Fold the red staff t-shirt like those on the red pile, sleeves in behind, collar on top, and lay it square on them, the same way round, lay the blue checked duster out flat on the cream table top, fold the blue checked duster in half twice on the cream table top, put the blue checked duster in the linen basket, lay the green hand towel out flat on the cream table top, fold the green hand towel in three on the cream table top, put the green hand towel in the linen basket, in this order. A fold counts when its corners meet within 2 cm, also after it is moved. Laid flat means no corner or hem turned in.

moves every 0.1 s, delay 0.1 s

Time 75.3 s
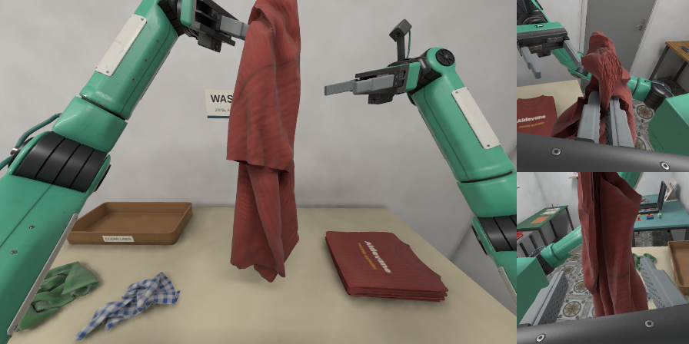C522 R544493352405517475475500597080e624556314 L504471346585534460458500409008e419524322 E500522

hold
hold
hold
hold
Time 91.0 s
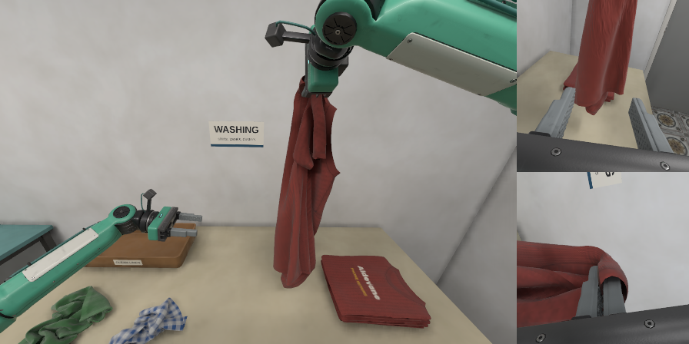C522 R532494372501542591500409542003e615506298 L456592366598517508508500400060e360601280 E500522

R501499499e503491504 Le502490499
Re502493503 Le502493500
Re502494502 L500498499e502495500
Re502495502 Le502495500
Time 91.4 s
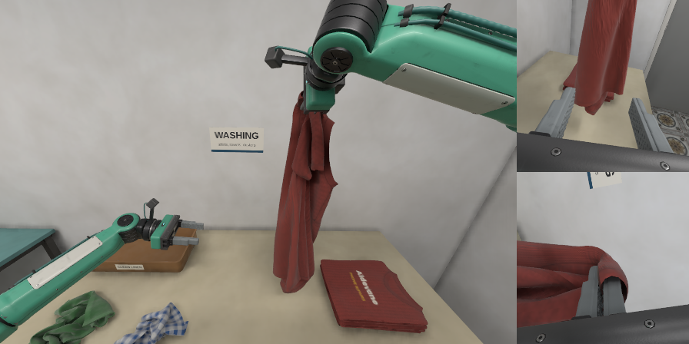C522 R532501372501542591500409542003e617509299 L456599366598517508508500400060e361603279 E500522

R502498498
Re500498502 Le502498501
R501498498
hold
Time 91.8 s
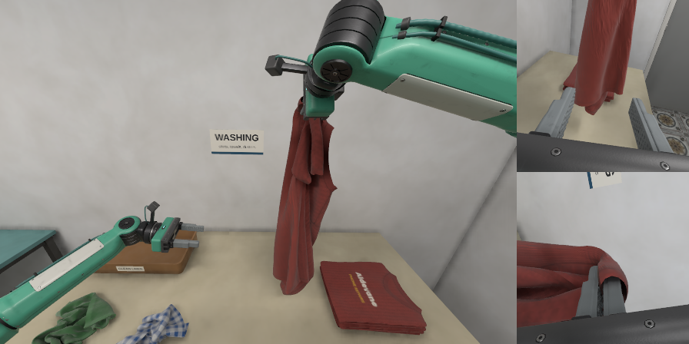C522 R532504372501542591500409542003e617510299 L456602366598517508508500400060e361605278 E500522

hold
hold
R499498497500496500500 L502499498
R497498495499492499500 L503500499500501500500
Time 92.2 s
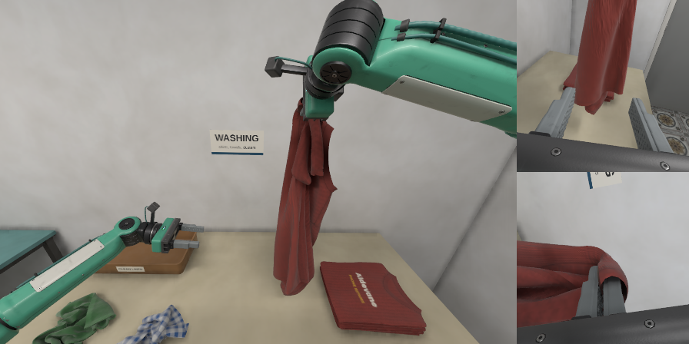C522 R531504372500543591500409543003e618510299 L456602366598517508508500400060e361605278 E500522

R496499493499488499500 L503501499500502500500
R495499492498484499500 L504501500500503500500
R494499492498483499500 L504501499500503501500
R494499492498483498500 L504501499500503501500
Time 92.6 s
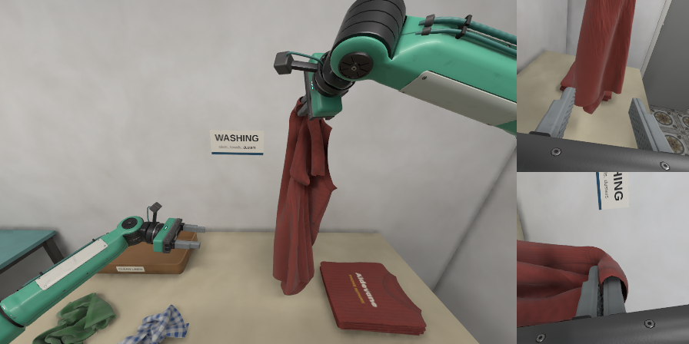C522 R529504370483545588490411544003e622513299 L457603366598517504504500400060e362605280 E500522

R493499492498483498500 L504501500500502500500
R492499491498483499500 L504501499500502500500
R493500491498483499500 L503502499501503500500
R494500490497483498500e506509501 L503502500501503500500
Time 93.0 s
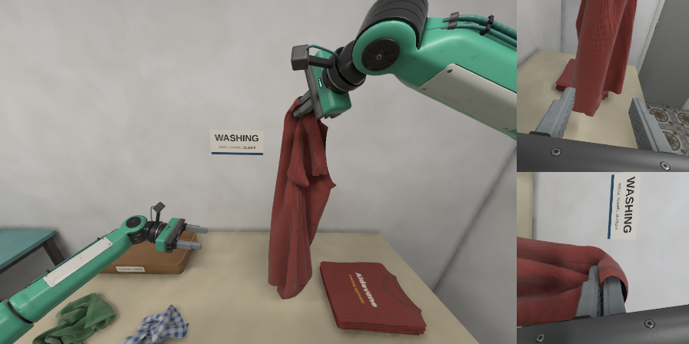C522 R525505366463548579477413543003e626518299 L458604366598518501501500400060e364606282 E500522

R494499491497483498500 L504502500500503500500
R493498490498483499500 L504501499500503500500
R493500490498483499500 L503502499500503500500
R494500490498483498500 L503502500
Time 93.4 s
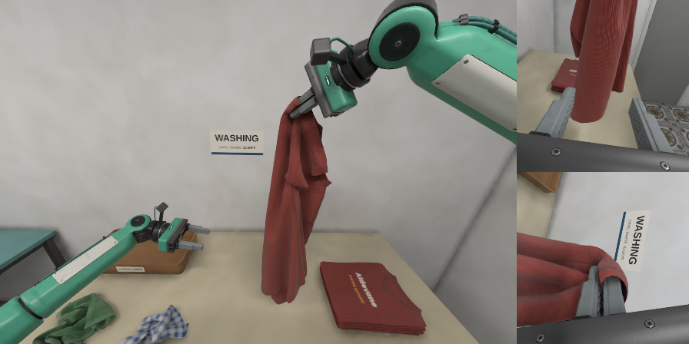C522 R522505363446552566465415539003e628523300 L460606367598517496496500400060e366607284 E500522

R494500490497483498500 L503502500500502500500
R494499489498483499500 L503501499500503500500
R494499490498484499500 L503501499500503500500
R494499490498484498500 L503501499500503500500
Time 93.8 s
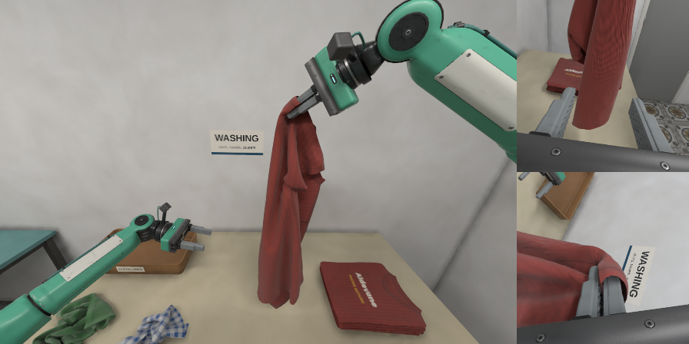C522 R520505359433556548454417532003e628527303 L461607367598517493492500400060e368608286 E500522

R494499490499483498500e493507509 L503502499500503500500
R494500490500483499500e493509510 L503501499500503500500
R494499490500483499500e491508511 L503501499500503500500
R495499490500483499500 L503501499500503500500
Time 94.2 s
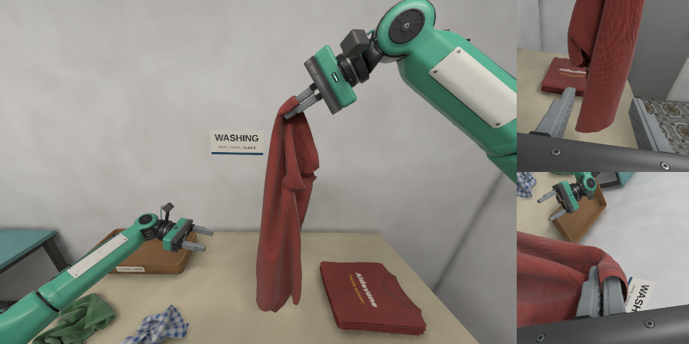C522 R517505356424558529446419520003e625531307 L462608367598517488488500401060e370609288 E500522

R495499490501483499500 L503502499500503500500
R495500490500483498500 L503501499500503501500
R495499490500483498500 L502501499500503501500
R495499490500483499500 L502501499500503500500
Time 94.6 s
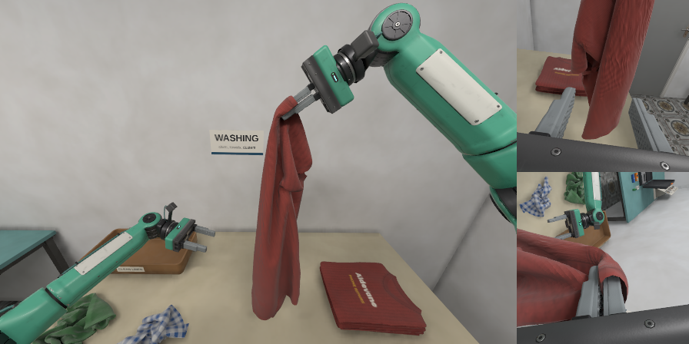C522 R515505352421560512441420507003e620533311 L463609367597518484484500401060e372609291 E500522

R496499490500483499500e484502511 L503502499501503500500
R496499490500483499500 L503501499501503500500
R496499489501483499500 L503501498500504500500
R497500490501483499500 L503501499500503500500
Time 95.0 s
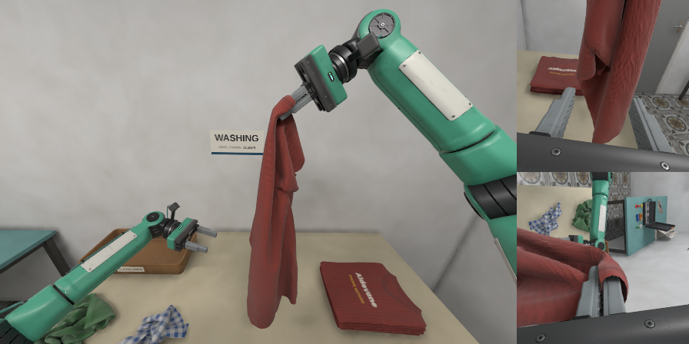C522 R512505348422561489440421490003e614535316 L464610367596518479479500402060e374610293 E500522

R497500490500483498500 L503502499500503500500
R497499490500483498500 L503502499500503500500
R497499490500483499500e479498509 L502501499500503500500
R497499490500483499500e479497508 L502501499500503500500
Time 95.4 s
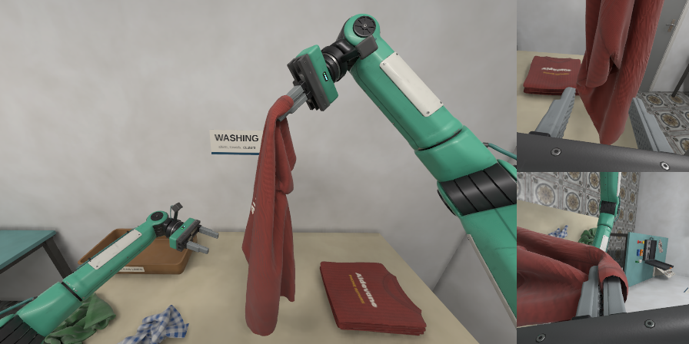C522 R511506345428563470443422475003e606535320 L465611367595518474474500403060e377610295 E500522

R498499491501484499500 L503501499500503500500
R498499492501486499500 L503501499500503500500
R499500493500488499500 L502500499500502500500
R500499494500491499500 L502500498500502500500
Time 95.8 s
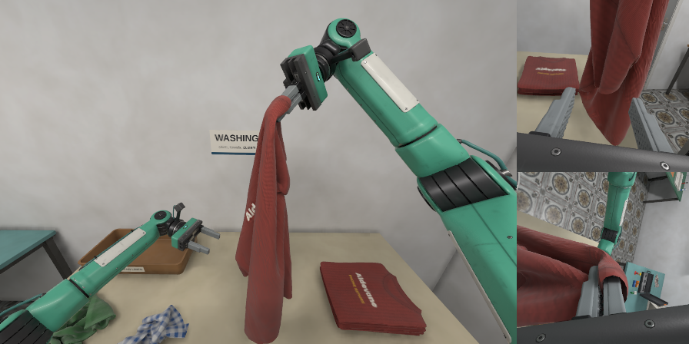C522 R510506342438564455449423462003e598535323 L466612368594517470470500405060e379610297 E500522

hold
R501499497
hold
hold
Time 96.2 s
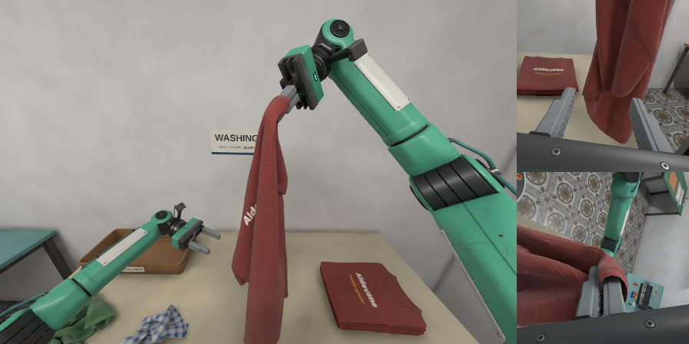C522 R509506341441564451450423459003e594534324 L466612367593517469469500405060e380610298 E500522

E500502
E500517
E500541
E500560
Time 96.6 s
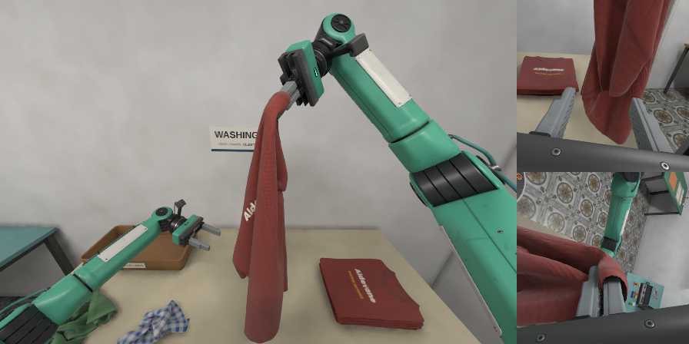C524 R509505341441564451450423459003e594534324 L466612368594517469469500405060e380610298 E500524

E500561
E500542
hold
hold
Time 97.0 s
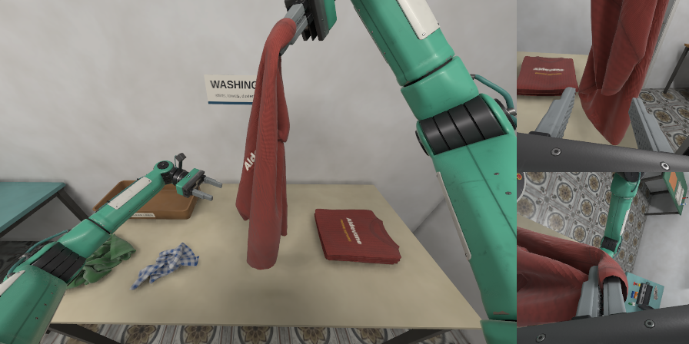C537 R509501343441564452450423459003e594529326 L466607369594517469469500405060e380605300 E500537

hold
hold
hold
hold
